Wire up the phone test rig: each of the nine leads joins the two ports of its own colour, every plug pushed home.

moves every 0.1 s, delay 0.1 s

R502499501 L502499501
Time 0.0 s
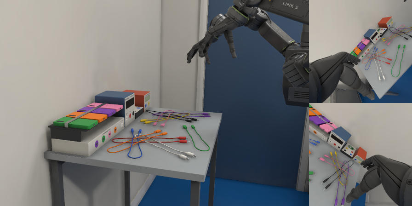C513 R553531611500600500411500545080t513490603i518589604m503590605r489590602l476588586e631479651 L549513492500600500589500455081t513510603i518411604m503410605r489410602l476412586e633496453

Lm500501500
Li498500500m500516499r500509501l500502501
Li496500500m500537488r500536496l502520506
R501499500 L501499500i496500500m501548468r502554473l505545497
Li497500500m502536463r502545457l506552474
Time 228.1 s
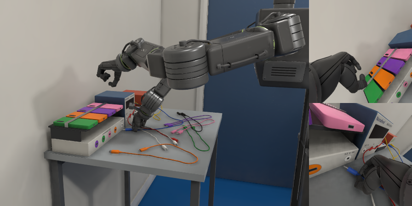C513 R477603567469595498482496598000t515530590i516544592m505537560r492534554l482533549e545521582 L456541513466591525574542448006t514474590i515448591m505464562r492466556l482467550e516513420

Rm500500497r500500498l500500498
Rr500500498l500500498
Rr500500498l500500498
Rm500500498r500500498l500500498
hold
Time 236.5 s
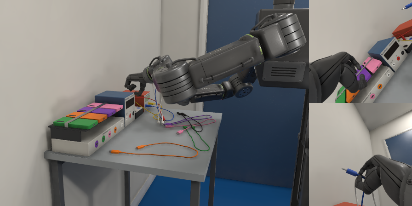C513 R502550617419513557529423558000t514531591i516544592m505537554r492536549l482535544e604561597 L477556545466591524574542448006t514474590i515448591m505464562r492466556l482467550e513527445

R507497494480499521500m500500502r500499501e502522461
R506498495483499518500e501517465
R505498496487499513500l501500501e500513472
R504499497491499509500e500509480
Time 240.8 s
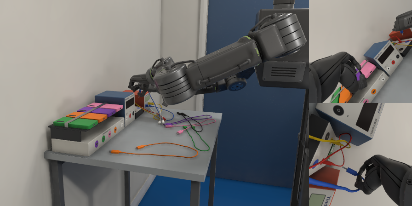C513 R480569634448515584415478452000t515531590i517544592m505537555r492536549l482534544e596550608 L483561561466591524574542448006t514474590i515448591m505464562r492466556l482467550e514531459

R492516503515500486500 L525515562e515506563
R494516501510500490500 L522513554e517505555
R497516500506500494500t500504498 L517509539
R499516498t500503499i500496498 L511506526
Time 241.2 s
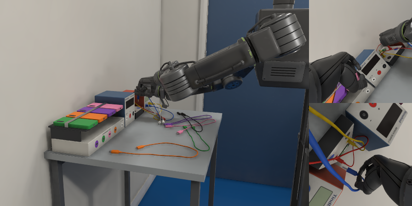C513 R478575635449511586414493450000t515531590i517544592m505537555r492536549l482534544e592549608 L489565578466591524574542448006t514474590i515448591m505464562r492466556l482467550e519533478

R500513498m500500501r500499501l500500501 L506503513
R501509498
Rm500500502r500499502
hold
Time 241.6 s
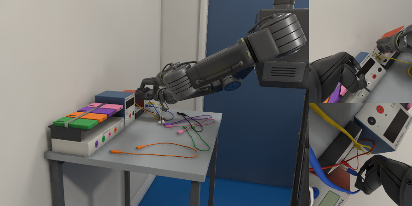C513 R477578635449510586414494450000t514531591i516544593m505537556r492535550l482534545e591550606 L490566581466591524574542448006t514474590i515448591m505464562r492466556l482467550e521533482

R501500499
hold
hold
hold
hold
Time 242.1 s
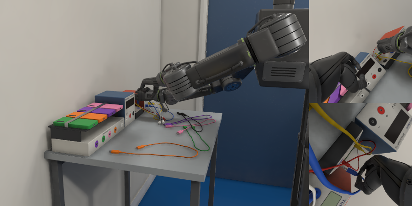C513 R478579635449511586414494450000t514531591i516544593m505537557r492535551l482534545e591550606 L490566581466591524574542448006t514474590i515448591m505464562r492466556l482467550e521533482

hold
R501498498
hold
R501498498
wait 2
R501499498497500500500
R502500498495500501500 L501499499
R502501498493500501500
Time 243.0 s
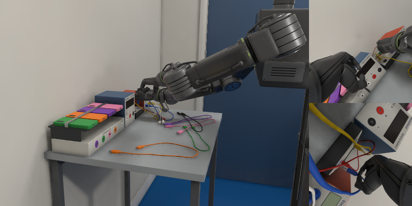C513 R478579635449513585414492450000t514531591i516544593m505537557r492535551l482534545e591550606 L490566581466591524574542448006t514474590i515448591m505464562r492466556l482467550e521533482

R503502498494500502500
R502501498496500501500
hold
hold
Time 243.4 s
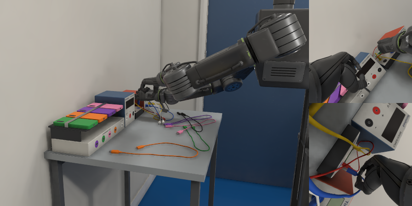C513 R478580634449517584414489451000t514531591i516544593m505537557r492535551l482534545e592551606 L490566581466591524574542448006t514474590i515448591m505464562r492466556l482467550e521533482

hold
hold
R500498499499500499500
R500499499499500498500
R499499499499500497500
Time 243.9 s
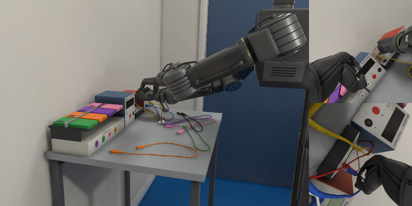C513 R478580634449518584414489451000t514531591i516544593m505537557r492535551l482534545e592550606 L490566581466591524574542448006t514474590i515448591m505464562r492466556l482467550e521533482

R499500498499499496500
R499501498
R500502499499500498500
R501502499
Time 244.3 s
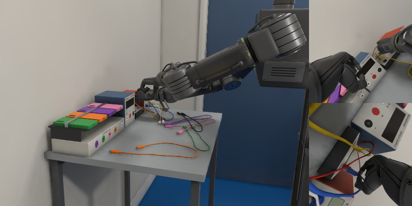C513 R477581634450521584414491450000t514531591i516544593m505537557r492535551l482534545e591549607 L490566581466591524574542448006t514474590i515448591m505464562r492466556l482467550e521533482

R501502499
R502502499500500499500
R502503499500500498500
R503503499499500497500
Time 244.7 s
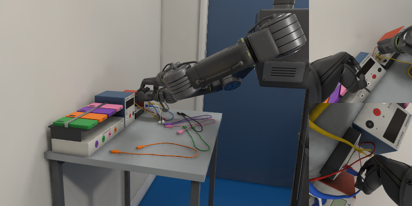C513 R478582634450522584413493450000t514531591i516544593m505537557r492535551l482534545e591550607 L490566581466591524574542448006t514474590i515448591m505464562r492466556l482467550e521533482

R502503499499500497500
R502503499498500497500
R501503499499500497500
R501503499499500496500
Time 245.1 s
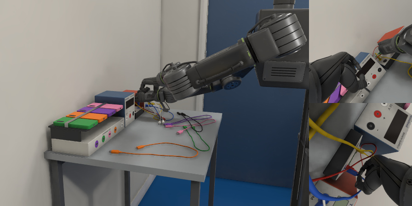C513 R478583634451525583413494451000t514531591i516544593m505537557r492535551l482534545e591548608 L490566581466591524574542448006t514474590i515448591m505464562r492466556l482467550e521533482

R501503499499500496500
R501502499
hold
Rl501500501
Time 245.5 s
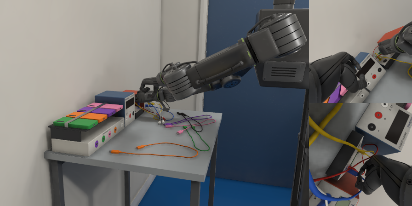C513 R478584634452527583413497451000t514531591i516544593m505537557r492535551l482534545e590547609 L490566581466591524574542448006t514474590i515448591m505464562r492466556l482467550e521533482

Rt501504498i500496497
Rt502505498i501495497m500500499r499501499l501500500
Rm500500498l500500499
R501500498500499499500i501495497r500501498
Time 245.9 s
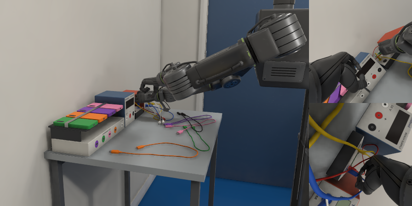C513 R478584634452527583413497451000t514531591i517544593m506537556r491535550l482534545e590547609 L490566581466591524574542448006t514474590i515448591m505464562r492466556l482467550e521533482

R501502499t502506497i501494496l500500499
R501503499499500498500t502507497i501493496m500501498r500500498l500501498
R500504499i501493495
R500506499r500501498
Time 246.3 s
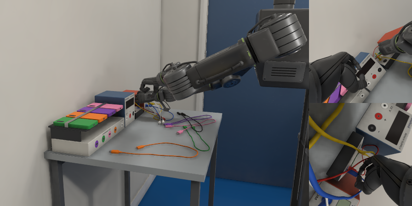C513 R478585634452529583413498450000t515530591i518544593m506538554r492535548l482535543e590547609 L490566581466591525574542448006t514474590i515448591m505464562r492466556l482467550e521533482

R501507500m500500499
R501506501
R501505502
R502505502
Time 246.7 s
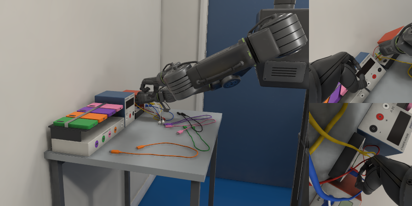C513 R478586634452529583413498451000t514530591i516544592m506538553r492536547l482535543e590547608 L491566581465591525574542448006t514474590i515448591m505464562r492466556l482467550e521533482

R502505501
hold
R501504500
hold
hold
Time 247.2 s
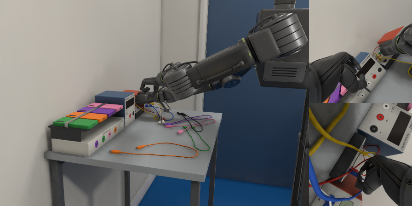C513 R478586634452529583413498451000t514531591i516544592m506538553r492536547l482535543e590547608 L490566581466591525574542448006t514474590i515448591m505464562r492466556l482467550e521533482

R501502500t501506497i501494497
R501500500t501502498i500500498m500499504r499500502l501499503
R501499500t501497499i499506499m500498507r500497505l501497504
R501497499t501495500i499508500m500500506r500498507l500499504
R501496498t500494501i498508501m500501504l500499502
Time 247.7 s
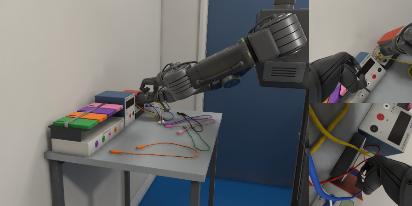C513 R479586635452530583413498451001t515529590i515549591m506536559r492534551l482533547e590547609 L490566582466591524574542448006t514474590i515448591m505464562r492466556l482467550e521533482

R502494496i499505501m500501503r500500504l500500501
R506491491t500499500i500501500m500500503r500500502l500500501
R510488486499500500500t500498500i500502500l500500501
R514487486494501498500l500500501
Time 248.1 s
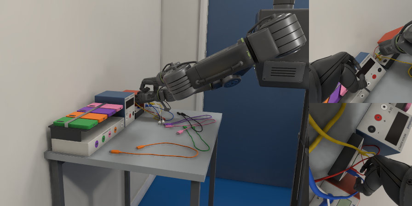C513 R480584632452530583413498451008t515525590i515554592m506537562r492534555l482533548e592546610 L490566581466591524574542448006t514474590i515448591m505464562r492466556l482467550e521533482

R517488490489502495500l500500501
R519491498482504492500l500500501
R522496505476505489500l500500501
R523499511471506487500
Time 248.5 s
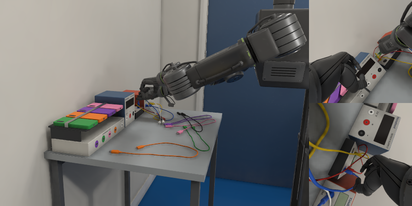C513 R486582631458547578411496454009t515524590i515555592m506537562r492534555l482533549e596539617 L490566581466591524574542448006t514474590i515448591m505464562r492466556l482467550e521533482

R524500515469506486500l501500501
R524500517468506486500
R524501517467507486500
R524501518467507487500
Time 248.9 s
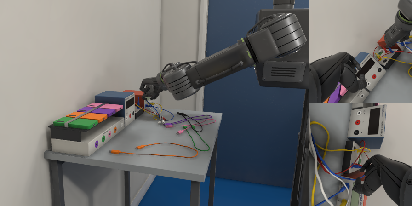C513 R495584637476581554407496464010t515524591i515555592m506537562r492534555l482533550e598527624 L490566581466591524574542448006t514474590i515448591m505464562r492466556l482467550e521533482

R524501518467507488500
R523500518467507489500
R522501517467507490500
R520501514470506492500
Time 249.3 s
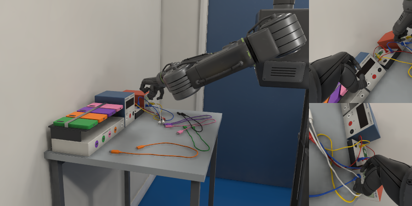C513 R504585643491597522404497473010t515524591i515555592m506537562r492534555l482533550e599520627 L490566581466591524574542448006t514474590i515448591m505464562r492466556l482467550e521533482

R517501510474505494500
R512500506481504495500
R508499504487502497500
R505499501493501498500
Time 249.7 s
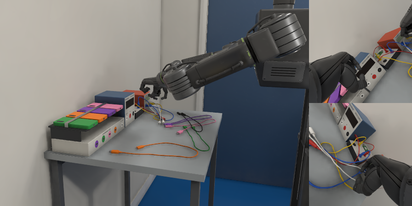C513 R507586644496600502403496477010t515524591i515555592m506537562r492534555l482533550e598521626 L490566581466591524574542448006t514474590i515448591m505464562r492466556l482467550e521533482

R503499500
hold
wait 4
R501500499
hold
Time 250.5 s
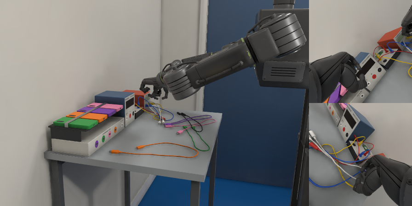C513 R508586645497600499403497478010t515524591i515555592m506537562r492534555l482533550e598521626 L490566581466591524574542448006t514474590i515448591m505464562r492466556l482467550e521533482

hold
hold
R501502495500501500500
R500506490500503500500
R500513483500506500500
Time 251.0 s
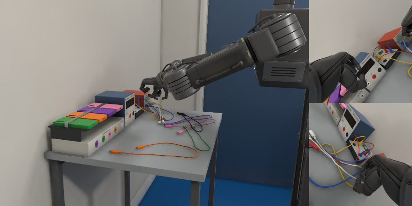C513 R508587644497600499402497479010t515524591i515555592m506537562r492534555l482533550e598522626 L490566581466591524574542448006t514474590i515448591m505464562r492466556l482467550e521533482

R500519478500508500500e500501500
R500522476500509500500e500502499
R500522477500508501500
R500521482500506501500
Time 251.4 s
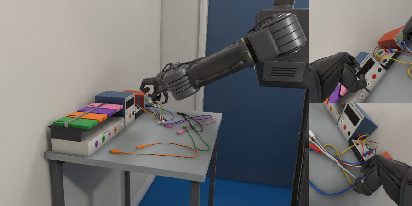C513 R507594637497600499401497488010t515524591i515555592m506537562r492534555l482533550e599522626 L490566581466591524574542448006t514474590i515448591m505464562r492466556l482467550e521533482

R500518487
R500514493500502500500
R500510496
R501505498
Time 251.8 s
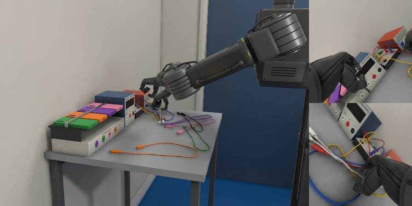C513 R507599634496600499400496491010t515524591i515555592m506537562r492534555l482533550e598525625 L490566581466591524574542448006t514474590i515448591m505464562r492466556l482467550e521533482

hold
hold
Rt500503500i500497500
Rt500505500i500495500
Ri501495500
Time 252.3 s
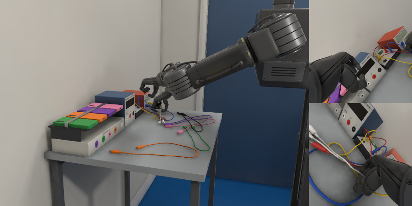C513 R507601634496600499400496492006t515526591i515553592m506537562r492534555l482533550e598525625 L490566581466591524574542448006t514474590i515448591m505464562r492466556l482467550e521533482

Ri501495500
Ri501495500
Rt500501500i500495500
Rt500502500i500495500
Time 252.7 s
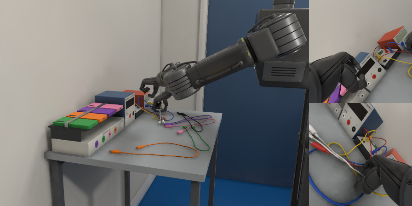C513 R507601634496600499400496492001t515529591i516548592m506537562r492534555l482533550e598525625 L490566581466591524574542448006t514474590i515448591m505464562r492466556l482467550e521533482

Rt500503500i501495499
Rt500504500i501495499
Rt500504500i501495499
Rt500504500i500496499
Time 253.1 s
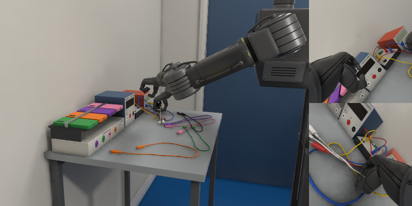C513 R507601634496600499400496492000t515532591i516542592m506537562r492534555l482533550e598525625 L490566581466591524574542448006t514474590i515448591m505464562r492466556l482467550e521533482

Rt500505500
hold
Rt500506499
Rt500506499
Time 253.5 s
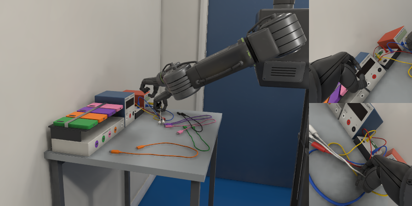C513 R507601634496600499400496492000t514534592i516541592m506537562r492534555l482533550e598525625 L490566581466591524574542448006t514474590i515448591m505464562r492466556l482467550e521533482

Rt501507499
Rt501504497i501496497
R501497499t502506495i502493495m500500498r500500498l500500498
R501495499t502506495m500500497
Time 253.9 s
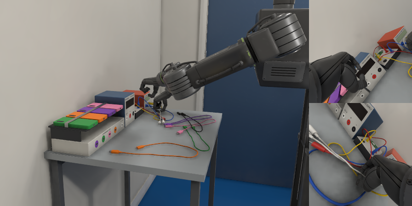C513 R507600634496600499400496492000t514535592i516543593m506537562r492534555l482533550e598525625 L490566581466591524574542448006t514474590i515448591m505464562r492466556l482467550e521533482

R501489498r500500497l500500498
R501483498m500500497l500500498
R502475497m500500497r500500498
R503467496r500500498l500500498
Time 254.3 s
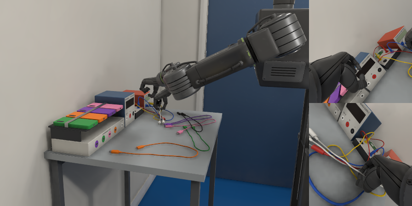C513 R507595634496600499400496492000t514535591i516542592m506537558r492534552l482533547e599523626 L490566581466591524574542448006t514474590i515448591m505464562r492466556l482467550e521533482

R504460494m500500497r500500498
R506456492r500500498l500501498
R506456492m500500498r500501498
R507460492m500500498
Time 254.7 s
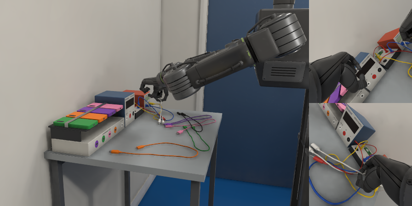C513 R509581632496600500400496492000t514535591i516542592m506537555r492534549l482534545e604516629 L490566581466591524574542448006t514474590i515448591m505464562r492466556l482467550e521533482

R505468494l500501499
R504477495r500501499
R502485496
hold
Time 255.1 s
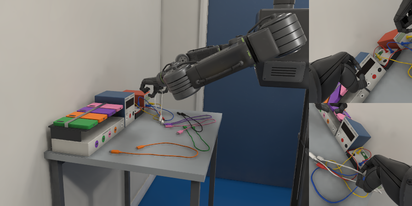C513 R510573631496600500400496492000t514535591i516542592m506537554r492535548l482535544e607513630 L490566581466591524574542448006t514474590i515448591m505464562r492466556l482467550e521533482

hold
hold
hold
hold
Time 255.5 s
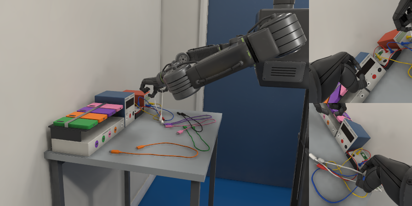C513 R510573631496600499400496492000t514535591i516542592m506537554r492536548l482535544e607512630 L490566581466591524574542448006t514474590i515448591m505464562r492466556l482467550e521533482

hold
hold
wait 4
R502492497
R502484496500500501500
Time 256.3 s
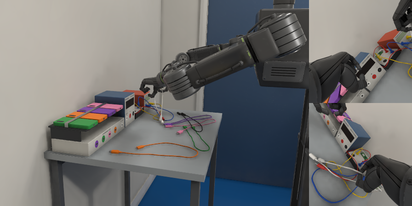C513 R510573630496600499400496492000t514535591i516542592m506537554r492536548l482535544e607512630 L490566581466591524574542448006t514474590i515448591m505464562r492466556l482467550e521533482

R503468493500500503500
R504454490500500505500
R505442487500500506500
R506435485500500506500
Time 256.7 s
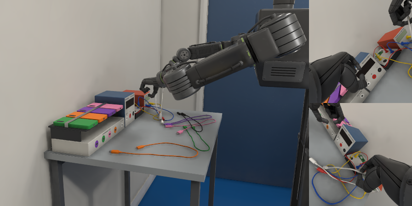C513 R511562628493600499401493492000t514535591i516542592m506537554r492536548l482535544e612508631 L490566582466591524574542448006t514474590i515448591m505464562r492466556l482467550e521533482

R506431484499500506500
R506430484499500506500
R506430485499500507500
R505430485499500507500
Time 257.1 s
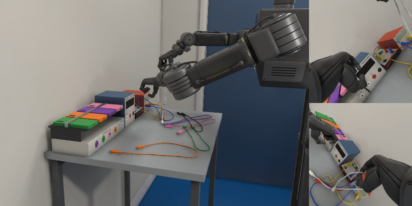C513 R512537623484599499402484492000t514535591i516542592m506537554r492536548l482535544e616502632 L490566581466591524574542448006t514474590i515448591m505464562r492466556l482467550e521533482

R506430485499500507500
R506431484499500507500e499487501
R506431484499499507500e496488501
R506431484499499506500e491489500
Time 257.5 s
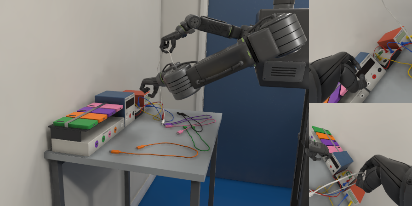C513 R514516619477597498403477492000t514535591i516542592m506537554r492536548l482535544e617498632 L490566581466591524574542448006t514474590i515448591m505464562r492466556l482467550e521533482

R506431484500500506500e487490500 Le500499501
R506432485500500506500
R505438486500500506500
R505447488499500505500
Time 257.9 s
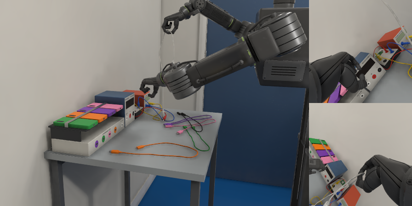C513 R515491614470595498405470492000t514535591i516542592m506537554r492536548l482535544e613495632 L490566581466591524574542448006t514474590i515448591m505464562r492466556l482467550e521532482

R504460490499500504500
R503473493
R502486495500500502500
R501493497
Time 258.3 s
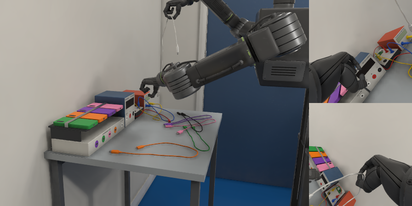C513 R516480612466594497406466492000t514535591i516542592m506537554r492536548l482535544e609493632 L490566581466591524574542448006t514474590i515448591m505464562r492466556l482467550e521532482

hold
hold
hold
hold
